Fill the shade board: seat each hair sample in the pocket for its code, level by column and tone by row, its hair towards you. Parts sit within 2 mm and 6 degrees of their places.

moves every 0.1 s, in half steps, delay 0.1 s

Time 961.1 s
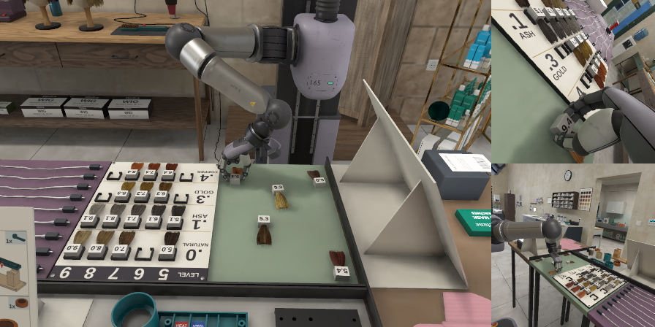C535 R498638431500600500400500506023t513521604i520557605m505556605r492534551e466565469

R490438501
R470432500r500501499e482466543
R442436502500498500500e472468562
R401452502
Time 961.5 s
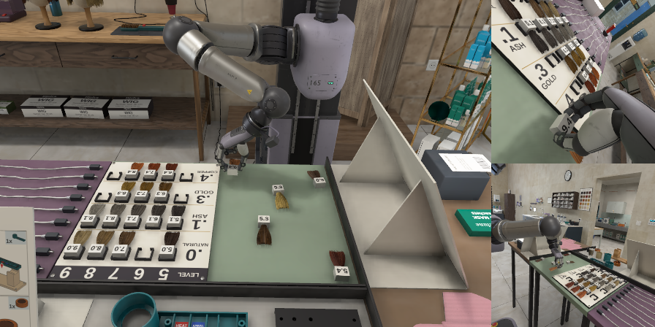C535 R494629431500600500400500506023t513521604i520557605m505556605r492535550e464560475

R367470502500496500500
R337486505500496500500
R319494505502494500500
R311500504
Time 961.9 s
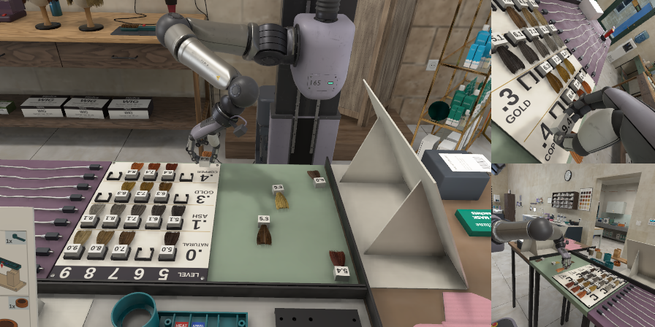C535 R472625431501600500400501504023t513521604i520557605m505556605r492535550e455567493

R307502505502494502500
R305506505
R307512507501496504500
R321522507501496504500
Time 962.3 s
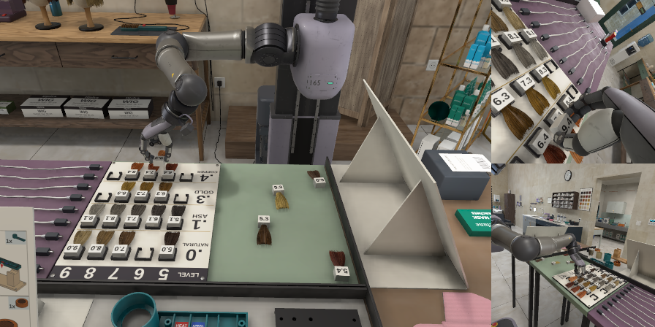C535 R443626431502600501400502501023t513521604i520557605m505556605r492535550e452581506

R344530508
R382532506
R418528503500498502500t499505499
R452518501
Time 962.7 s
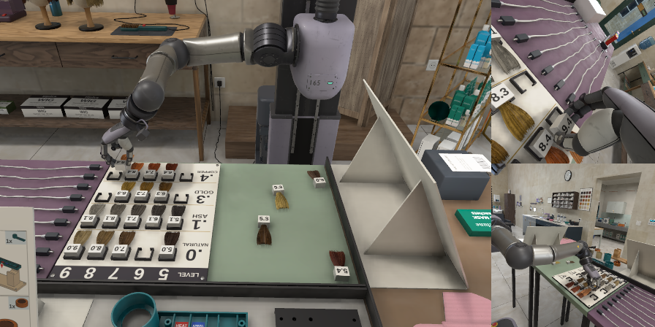C535 R422631432501600501400501500023t513521604i520557605m505556605r492535550e452585508

hold
hold
hold
hold
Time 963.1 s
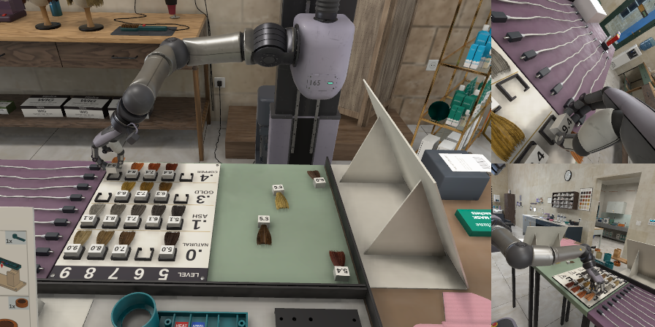C535 R419632432501600501400501499023t512521604i520557605m505557605r492535550e452585508

R502498502500500502500
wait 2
R502498500
R502500500
R502508498502500500500
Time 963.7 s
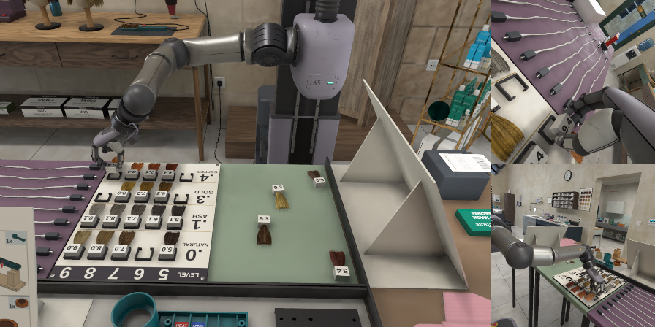C535 R419632432500600501400500499023t512521604i520557605m505557605r492535550e452585508

R502516498506502497500
R502522500
R502520500
R502518500
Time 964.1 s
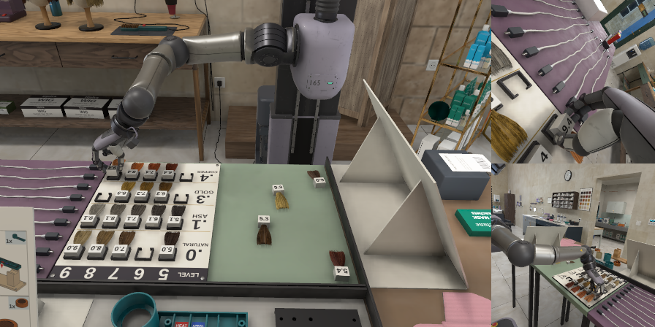C535 R419635432501600504400501500023t512521604i520557605m505557605r492535550e452583506

R502512500t500504499m500497499
R502508500t500501500i500499500m500499500
R502506502t500499500i500501500m500501500
Rt500498500i500503500m500502500
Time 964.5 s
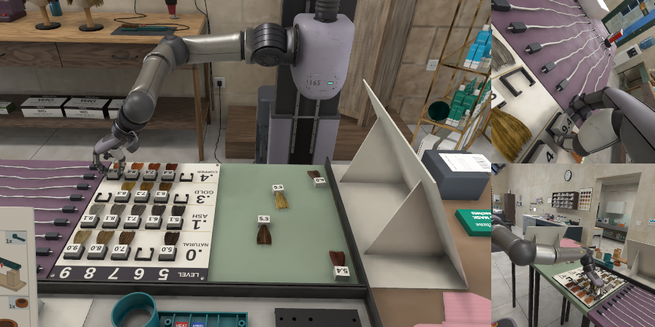C535 R419637432501600504400501500024t512520605i520557605m505557606r492535550e452582506

Rt500497500i500504500m500504500
Rt500496500i500504500m500504500
R502498500i500502500m500504500r500500502
Ri500501500r500499504
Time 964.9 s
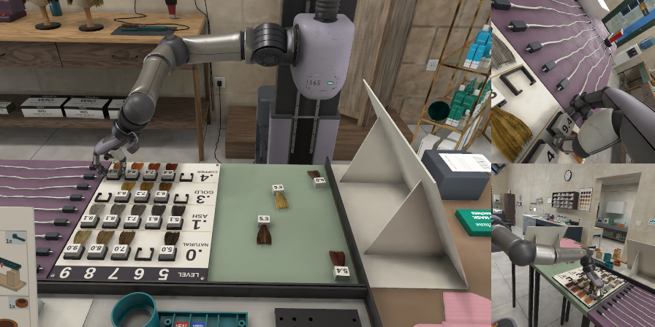C535 R419637432501600504400501500032t512517605i520561605m505561606r492535550e452582506

Ri500501500r500499504
R502496500r500499503
R502488500r500500502
R504476499
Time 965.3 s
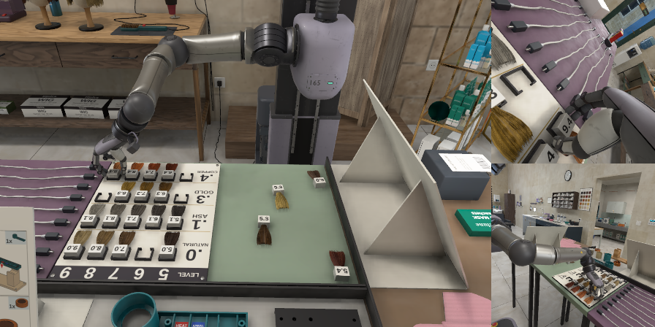C535 R419637432501600504400501500034t512516605i520562605m506563606r492534555e452582506

R514458496
R527444490
R554438478
R582444466
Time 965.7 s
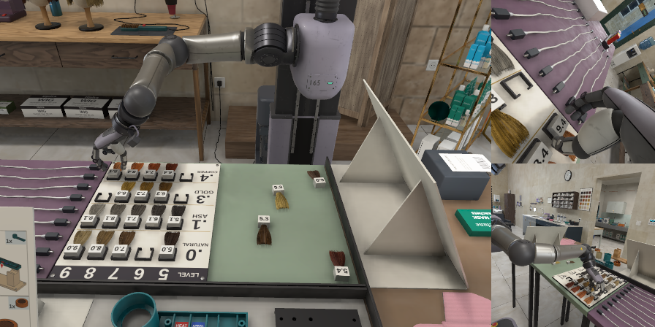C535 R422630431501600504400501500034t512516605i520562605m505563606r492534555e452581506

R615458454498502502500
R638476444e513428432
R655488438
R663496435498502500500
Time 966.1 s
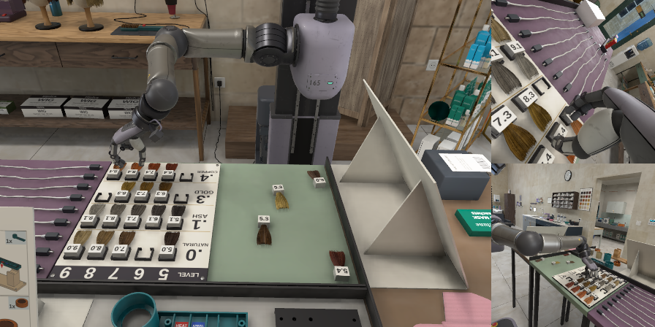C535 R440625423500600503400500501034t512516605i520562605m505563606r492534555e453571497

R667498434
R667500434
R667500436498502498500e569448383
R667500434e579460384
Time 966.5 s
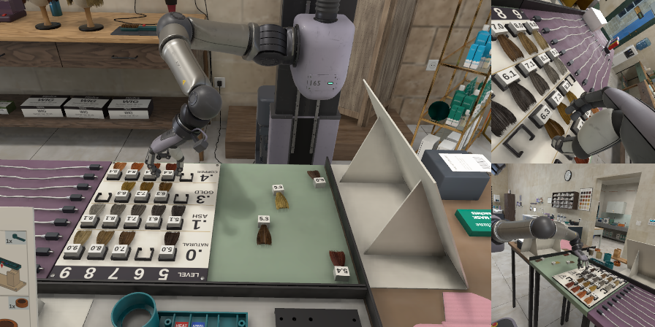C535 R465625413500600502400500502034t512516605i520562605m506563606r492534555e461560480

R667500436e587472387
R667502434498502498500e598480389
R667506436e606490394
R663512437498502500500e615502399
